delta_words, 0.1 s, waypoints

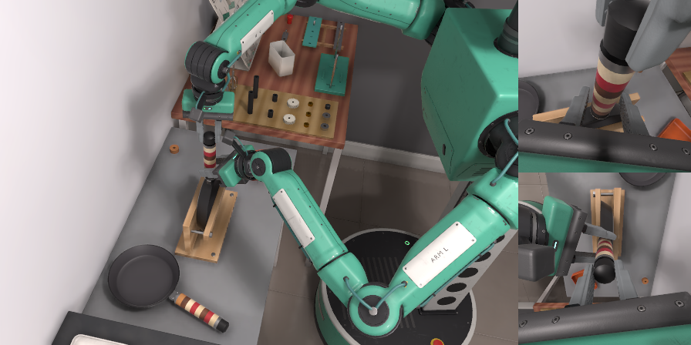R -68 792 818, 0 100 0, -100 0 2, 27. L -67 898 819, -68 57 46, 55 -1 83, 42. Base. Camera 1145, 5 74 67, 100 -6 0

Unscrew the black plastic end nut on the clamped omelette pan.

R left 1 away 1 ccw 16 close 27 L right 0 ccw 1 B500500500
